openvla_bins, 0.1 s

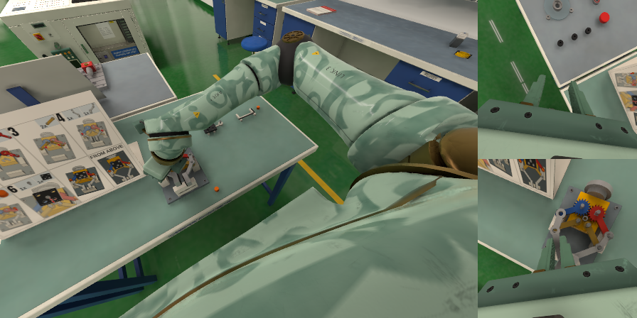R -219 35 474, -42 40 82, 37 -75 55, 11. L -622 328 138, -45 45 77, 11 -83 55, 44. Base. Camera 528, 0 -55 -83

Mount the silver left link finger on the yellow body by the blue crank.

125 131 131 131 125 125 0 128 128 128 128 128 128 102 128 128 128
